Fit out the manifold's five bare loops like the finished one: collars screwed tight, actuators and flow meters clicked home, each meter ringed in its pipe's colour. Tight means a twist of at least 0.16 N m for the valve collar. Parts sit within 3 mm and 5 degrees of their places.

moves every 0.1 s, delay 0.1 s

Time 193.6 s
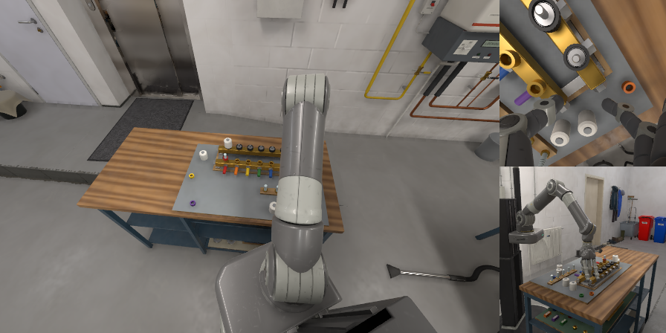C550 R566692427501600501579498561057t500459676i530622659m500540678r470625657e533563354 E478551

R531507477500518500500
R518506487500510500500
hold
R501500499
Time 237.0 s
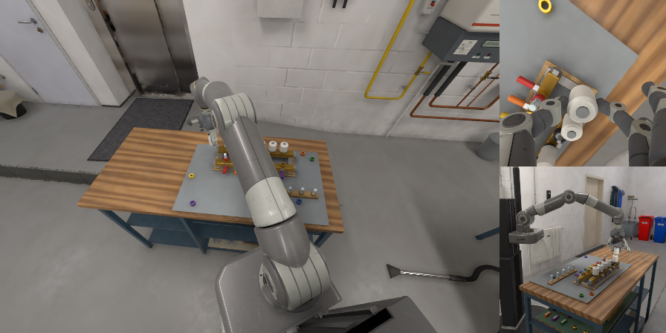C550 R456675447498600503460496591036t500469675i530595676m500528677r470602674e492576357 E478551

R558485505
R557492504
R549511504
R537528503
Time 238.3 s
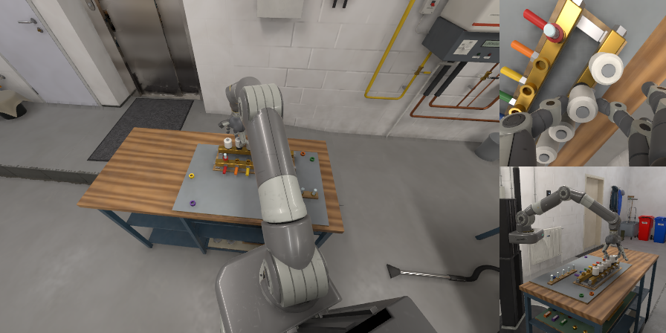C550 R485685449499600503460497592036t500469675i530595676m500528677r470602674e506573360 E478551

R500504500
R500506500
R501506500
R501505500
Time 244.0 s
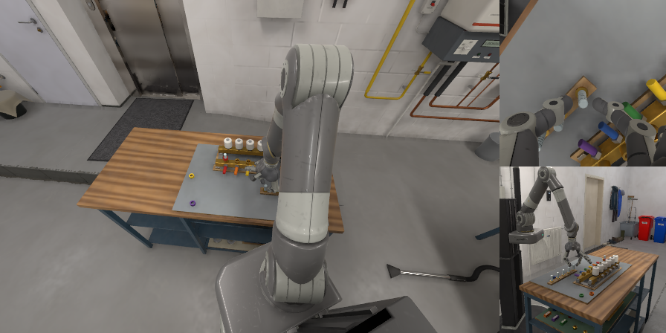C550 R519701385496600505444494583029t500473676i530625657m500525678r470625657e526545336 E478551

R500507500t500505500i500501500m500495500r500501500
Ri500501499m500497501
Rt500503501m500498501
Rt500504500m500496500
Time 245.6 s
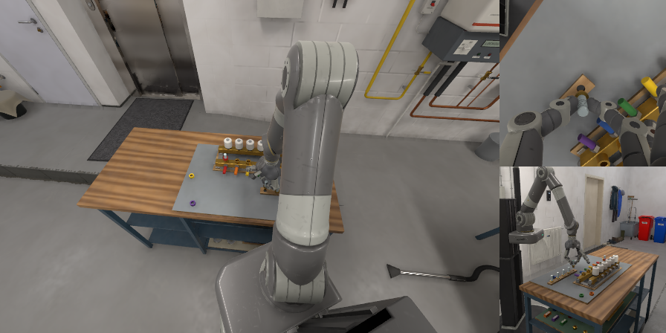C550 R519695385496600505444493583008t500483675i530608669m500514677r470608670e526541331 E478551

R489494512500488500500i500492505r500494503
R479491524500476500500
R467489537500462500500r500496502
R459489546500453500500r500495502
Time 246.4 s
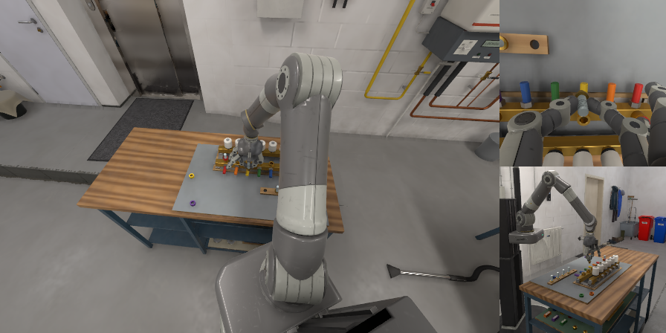C550 R493687415494600499400494493008t500483675i530599675m500514677r470597675e525556348 E478551

R472501531501468501500
R484504518501481500500
R493502506501492500500
hold
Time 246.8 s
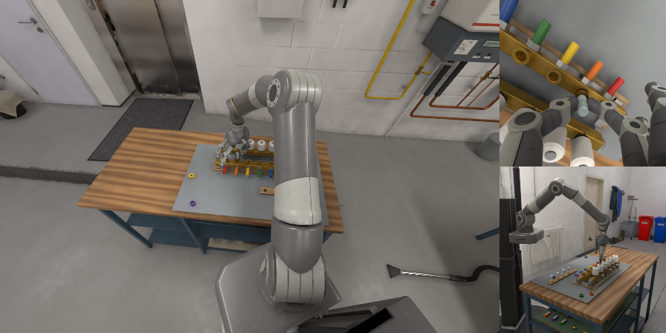C550 R482687426495600496412493452008t500483675i530599675m500514677r470596676e523564355 E478551

hold
R501500500501501501500
hold
hold
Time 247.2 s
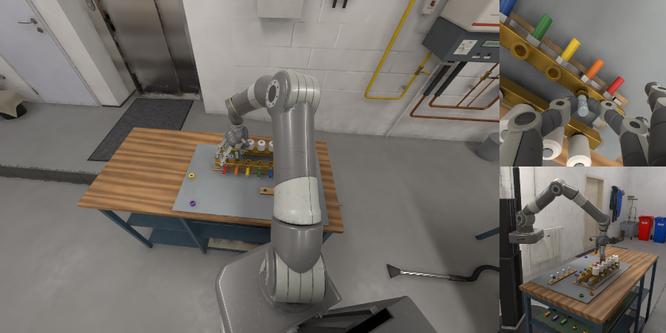C550 R483688426494600497412493452008t500483675i530599675m500514677r470596676e524564355 E478551

R500500500
R500502500500500499500
R500504500
R500505500
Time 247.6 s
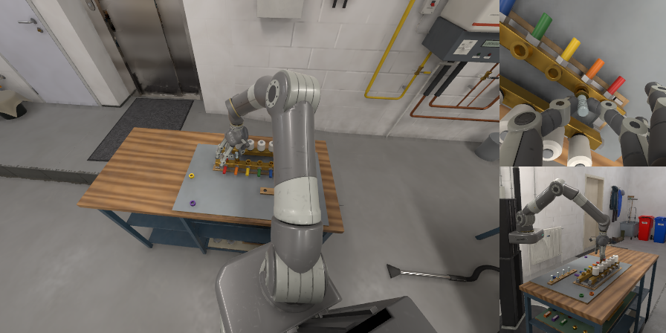C550 R483689426495600497412494452008t500483675i530599675m500514677r470596676e523564355 E478551

R500505500
R500505500
R500505500
R500505500
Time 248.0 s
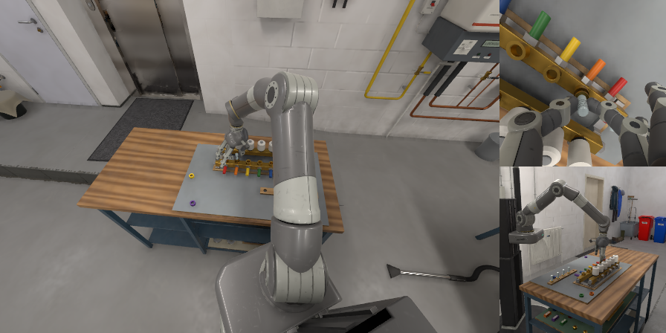C550 R483691426495600497412494453008t500483675i530599675m500514677r470596676e523565356 E478551

R500504500
R500504500
R500505500
R500506500
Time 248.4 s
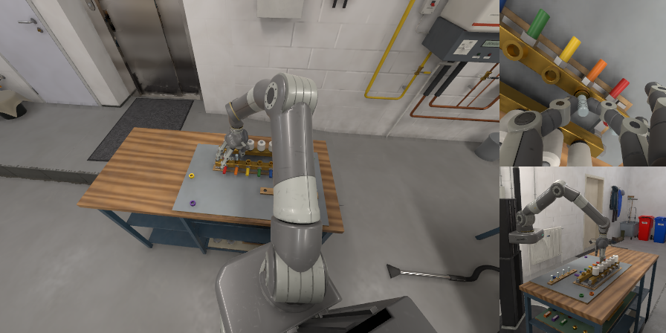C550 R482692427495600497412494452008t500483675i530599675m500514677r470596676e523566357 E478551

R500508500
R500510500
R500512500
R500500501
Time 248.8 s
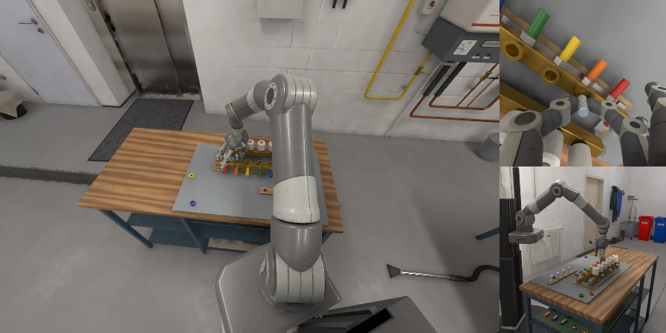C550 R482693427495600498412494452007t500483674i530599675m500514677r470596676e522567358 E478551

hold
hold
hold
hold
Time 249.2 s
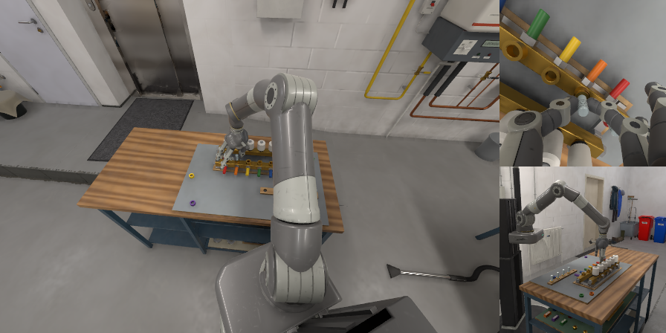C550 R483693427495600497412494453008t500483675i530599675m500514677r470596676e523566357 E478551

hold
R500498500
R500497500
R500497500
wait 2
R500499500t500522489m500466481r500499501
R500500500t500517493m500474488
R500500500t500506498m500491497r500499500
Rt500499500m500501500r500500499
R500501500t500498500m500502500r500501499
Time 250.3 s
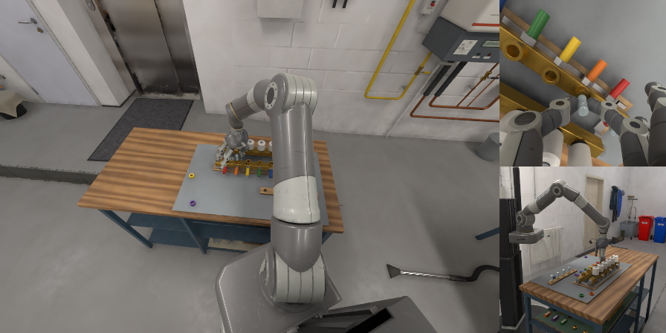C550 R483692426495600497412494452010t500482675i530599675m500515678r470594676e523566357 E478551

Rt500497500m500502500
Rt500496500m500503500
Rt500492500i500512492m500508500r500513493
Rt500494500i500515491m500507500r500517491
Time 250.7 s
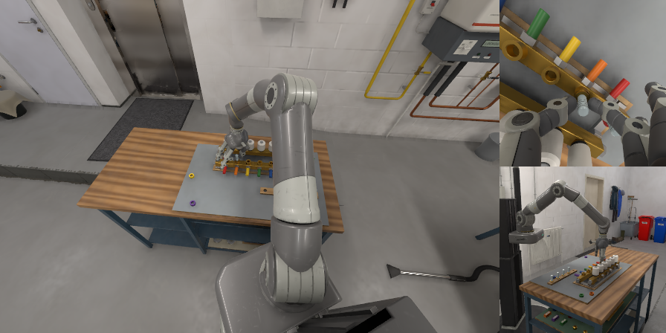C550 R483693426495600497412494452020t500477675i530602674m500520678r470598674e523566357 E478551

Ri500516489r500521488
Ri500514489r500517488
Ri500510491r500511491
R500500499i500507494r500506495
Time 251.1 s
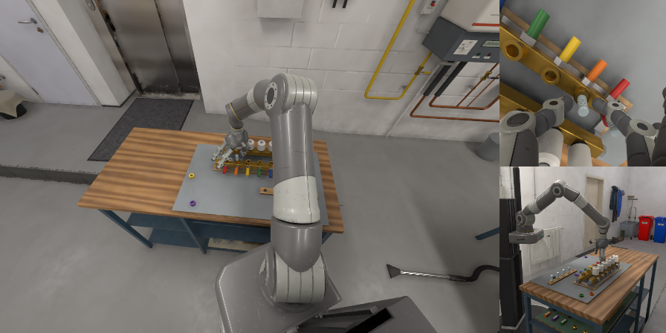C550 R483693426495600497412494452028t500473675i530620660m500524678r470621660e523566357 E478551

Ri500504497r500503497
hold
Rr500501499
R502494499
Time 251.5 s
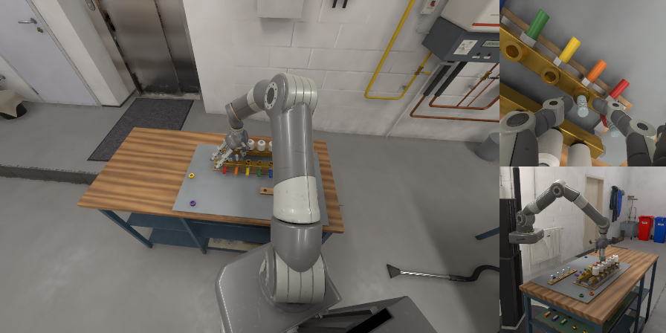C550 R483693426495600497412494452028t500473675i530625657m500525678r470624657e523566357 E478551

R505483496
R518479486
R536485471
R548494461
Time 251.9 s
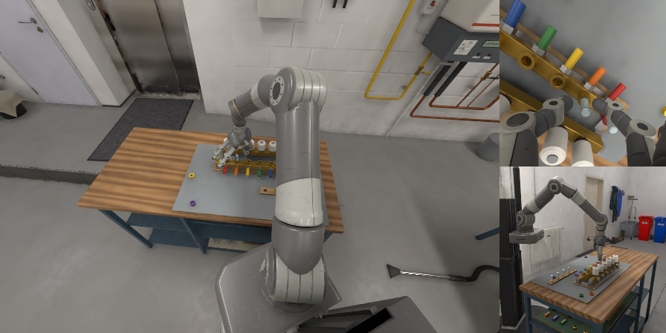C550 R491686419495600497412494452028t500473675i530625657m500525678r470625657e528557350 E478551

R552501459
R551505459
R551506459
R551507458498500500500
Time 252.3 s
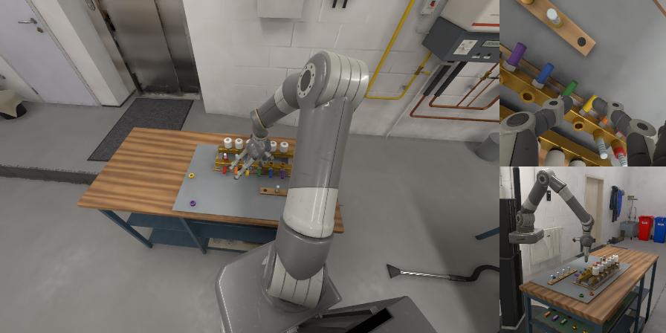C550 R514687401495600498412494452028t500473675i530625657m500525678r470625657e539547337 E478551

R551508458
R544509465499500500500
R532509475
R518507485
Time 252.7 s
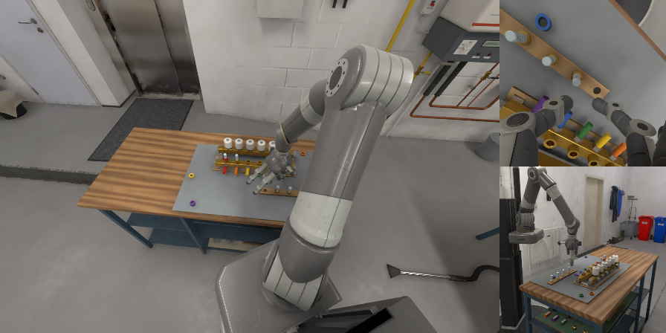C550 R532691386494600497412493452028t500473675i530624657m500525678r470625657e547544329 E478551

R507503494
hold
hold
hold
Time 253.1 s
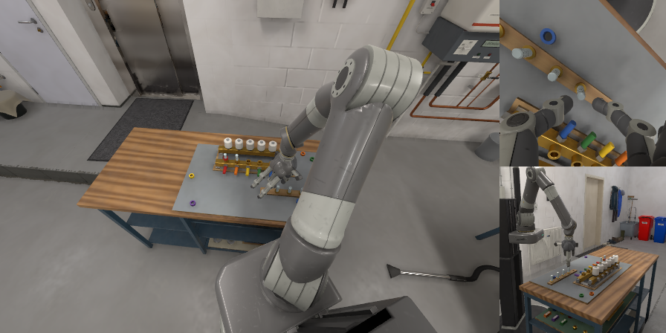C550 R534692384494600496412493452028t500473675i530624657m500525678r470625657e548543328 E478551

hold
R500510501500500501500
R500520501
R500523501
R500521500t500502500m500498500
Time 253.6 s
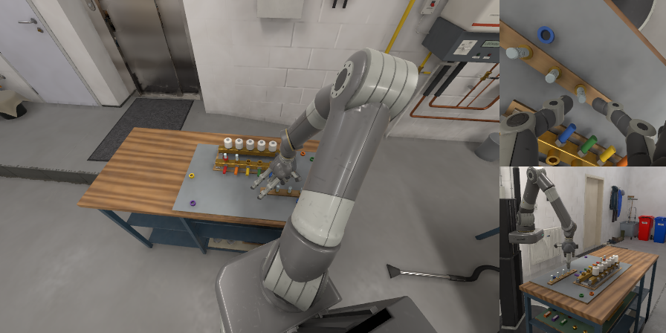C550 R534698384493600496412492452028t500473675i530624657m500525678r470625657e550547333 E478551

R499515499t500504499i500498501m500493498r500498502
R500509500t500502500i500500499m500498500r500500501
R501504500t500503501i500501499m500497501
Rt500503501m500498501
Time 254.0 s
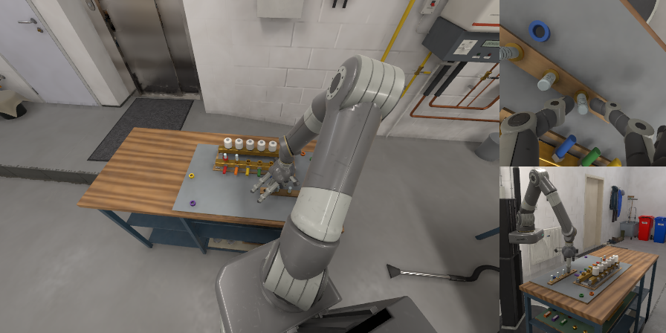C550 R534704384493600496412492452022t500476675i530623657m500521677r470625657e550550337 E478551

Rt500504500m500496500
Rt500505500m500495500r500501499
R500498500t500505500m500495500
R500495500t500504500m500496500
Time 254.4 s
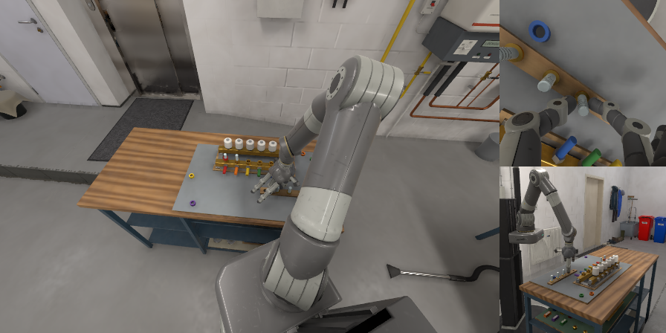C550 R534704384493600496412492452014t500480676i530625657m500517678r470623658e550550337 E478551

R500490500t500504499i500499501m500494498r500501499
R500486500t500513494i500495504m500479490r500498501
R500483500t500522489i500493506m500466481r500495504
R499483500t500525488i500492506m500463479r500492506
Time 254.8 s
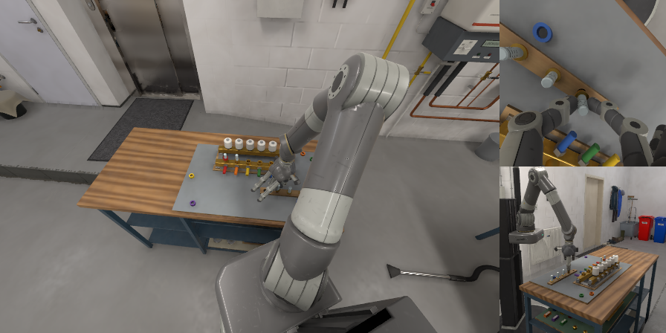C550 R534699384494600496412493452009t500482675i530622659m500514677r470620661e550547333 E478551

R499490500t500524488i500492506m500463479r500494505
R500497500i500492506r500496503
Ri500492505r500498501
Ri500492505
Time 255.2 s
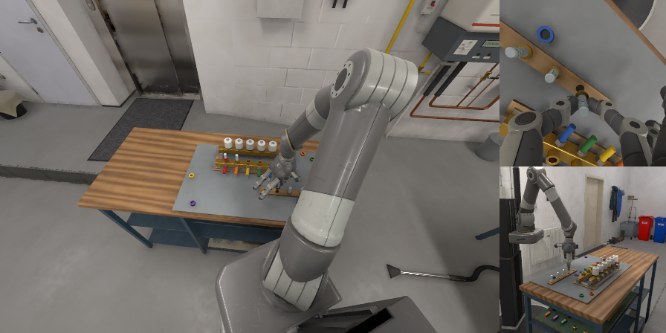C550 R534695384494600496412493452008t500483675i530612667m500514677r470610669e549545331 E478551

R499499501i500492505r500498501
R493496508i500492505r500495503
R484492518i500492504r500494503
R471490532i500491504
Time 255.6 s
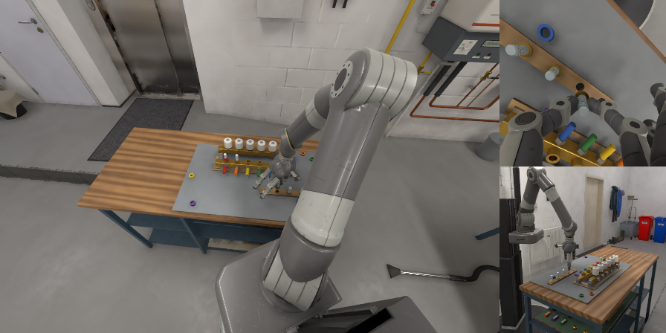C550 R532694387493600496412492452008t500483675i530602673m500514677r470606671e548546332 E478551

R461489543r500496502
R457489547r500495502
R457489548
R457490547r500495502
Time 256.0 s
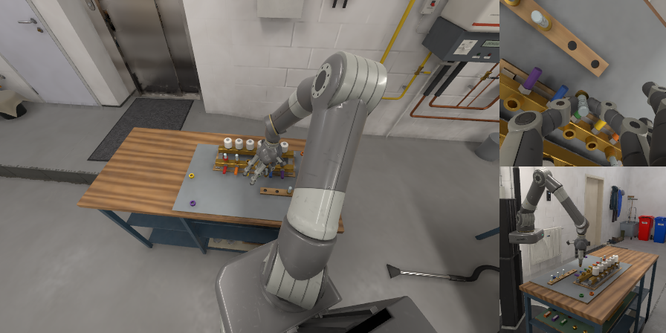C550 R515689405494600496412492452008t500483675i530595676m500514677r470599674e540552342 E478551

R459493545
R468498535
R480503523
R492503511
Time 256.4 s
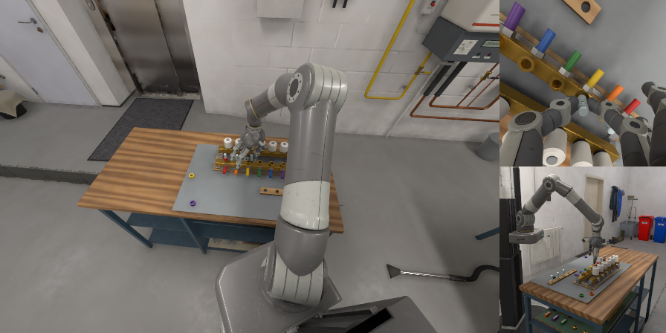C550 R500687423494600495412492452008t500483675i530595676m500514677r470596676e532561352 E478551

R498501503
hold
hold
hold
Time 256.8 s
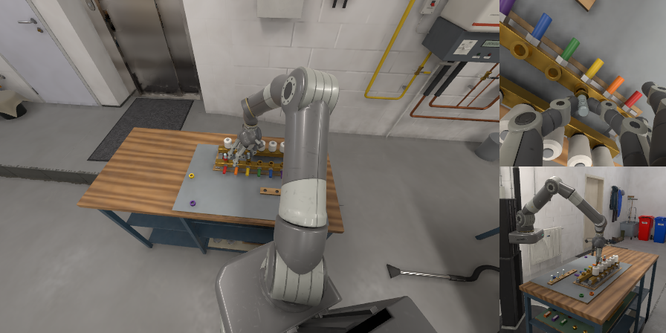C550 R498688425494600496412492452008t500483675i530595676m500514677r470596676e532561353 E478551

hold
R500501499
R500503499
R500505499
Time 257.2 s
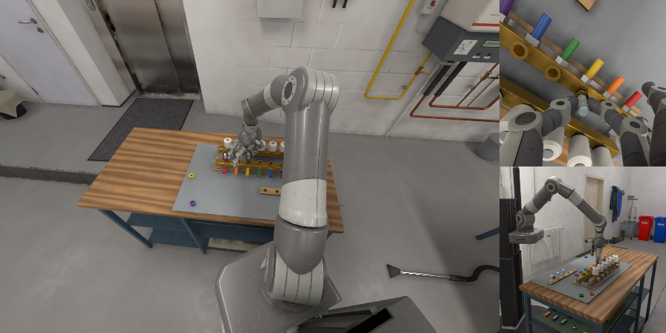C550 R498688425493600496412492452008t500483675i530595676m500514677r470596676e532561353 E478551

R500506500
R500505500
R500505500
R500505500
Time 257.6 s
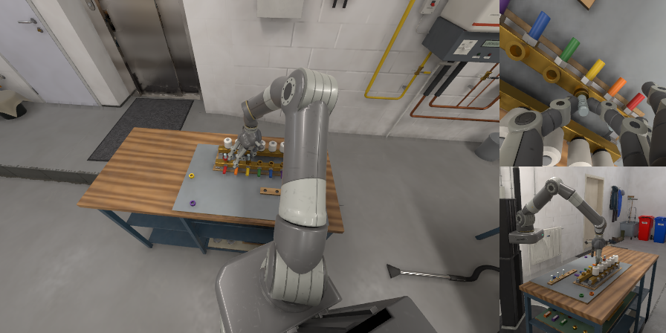C550 R498691424494600496412492452008t500483675i530595676m500514677r470596676e532562354 E478551

R500506500
R500505500
R500505499
R500507499
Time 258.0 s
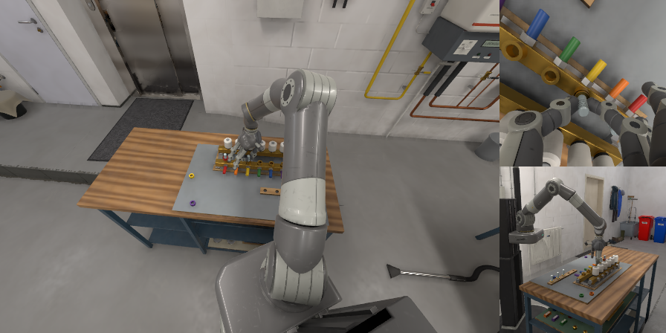C550 R498693425493600496412493452008t500483675i530595676m500514677r470596676e532563355 E478551

R500509499
R500511499
R500512499
R500500500
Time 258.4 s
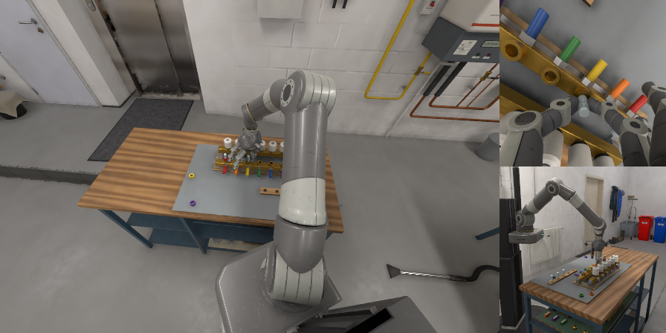C550 R498693425493600497412493452007t500484674i530595676m500515677r470596676e532564355 E478551

hold
hold
hold
hold
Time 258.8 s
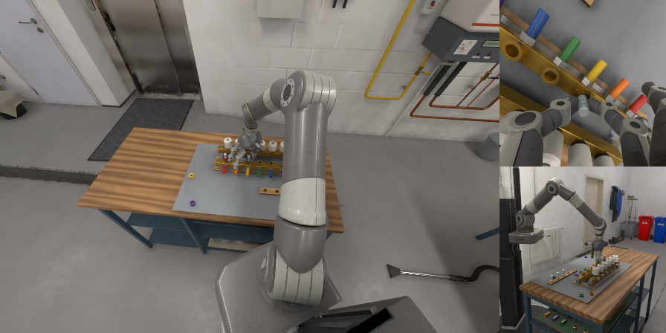C550 R498693425493600496412492452008t500483674i530595676m500514677r470596676e532564355 E478551

hold
R500499499
R500497499
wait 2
R500499499t500523489m500464480r500499501
R500501499t500517493m500473487
Rt500506498m500490497r500499500
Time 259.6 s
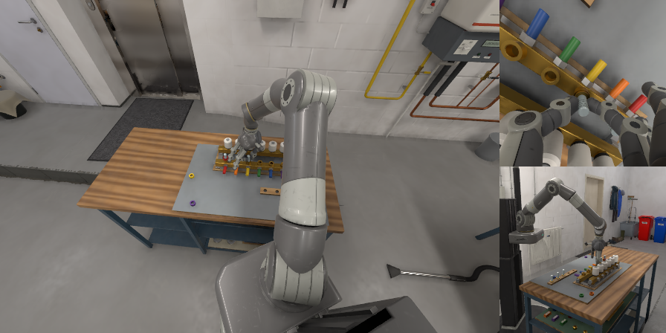C550 R498693425493600496412492452008t500483675i530595676m500514677r470595676e532563354 E478551

Rt500499500m500501500r500500499
Rt500498500m500502500r500501499
Rt500497500m500503500
R500501499t500496500m500503500
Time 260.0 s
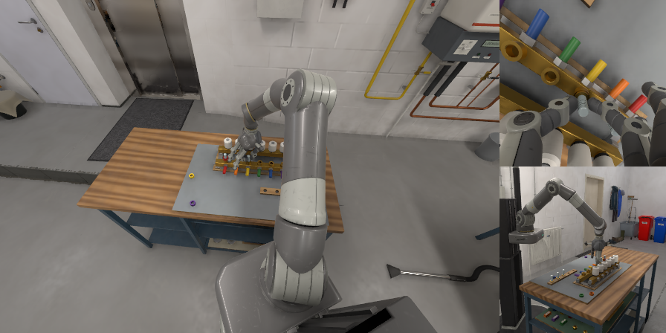C550 R498693424493600496412492452014t500480675i530595676m500517678r470595676e532563354 E478551

Rt500492500i500513493m500507500r500513493
Rt500494500i500520489r500517491
R500499500m500505500r500521487
R503491498i500516489r500517488
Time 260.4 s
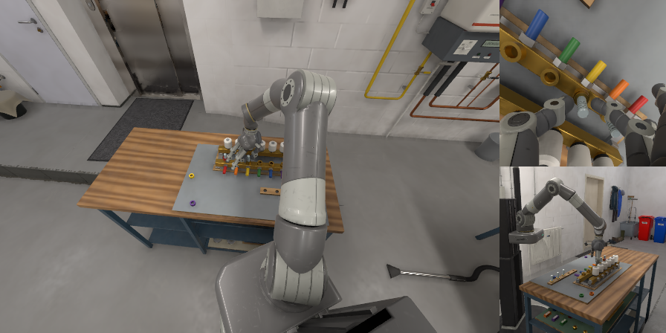C550 R498693424494600496412492452026t500474675i530612667m500524678r470612667e532563354 E478551

R507480494i500511492r500511491
R523480482i500508493r500506495
R540489467i500504497r500503497
R550497460i500502498
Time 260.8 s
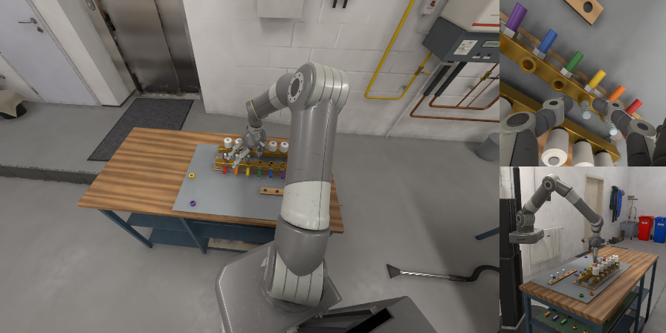C550 R508686416494600497412493452028t500473675i530623658m500525678r470623658e537555346 E478551

R551501458r500501499
R550505458
R550507458r500501500
R551508458
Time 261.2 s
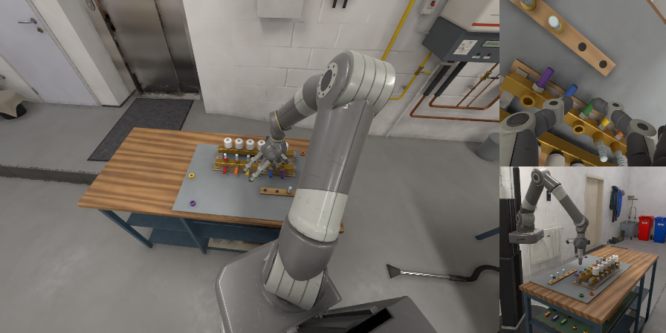C550 R530688397493600497412493452028t500473675i530624657m500525678r470625656e547546333 E478551

R550508459
R540509468
R527509478
R514507489
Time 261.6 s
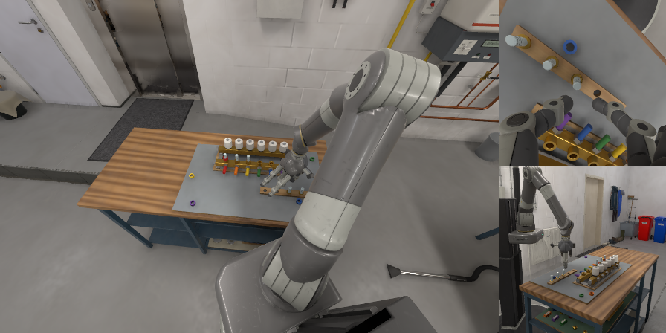C550 R547692383493600497412492452028t500473675i530624657m500525678r470625657e555544326 E478551

hold
hold
hold
R500509500500500499500
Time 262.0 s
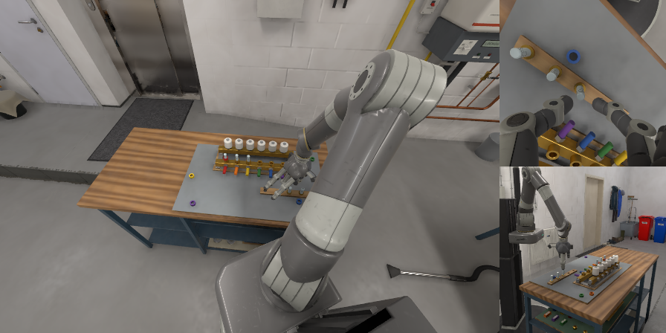C550 R549692382493600496412492452028t500473675i530624657m500525678r470625657e555544326 E478551

R500519501
R500522501
R500519501t500502500m500498500
R500514500t500504499i500499501m500493498r500499501
